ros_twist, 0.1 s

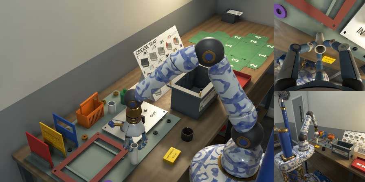R 448 167 107, 0 1 -100, -1 -100 -1, 25, tips 0 -17 146, 19 10 146, -19 11 146. Base. Camera -122 883 1057, 49 -64 -59, -80 -61 -1

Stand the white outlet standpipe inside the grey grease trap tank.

twist: {linear: {x: -0.002, y: -0.040, z: 0.107}, angular: {x: 0.00, y: 0.00, z: 0.17}}
gripper: {position: 0.010}
thumb: {thumb_x: 0.000, thumb_y: 0.000, thumb_z: 0.000}
index: {index_x: 0.000, index_y: 0.000, index_z: 0.000}
middle: {middle_x: 0.000, middle_y: 0.000, middle_z: 0.000}
cmd_vel: {linear: {x: 0.000, y: 0.000}, angular: {z: 0.00}}
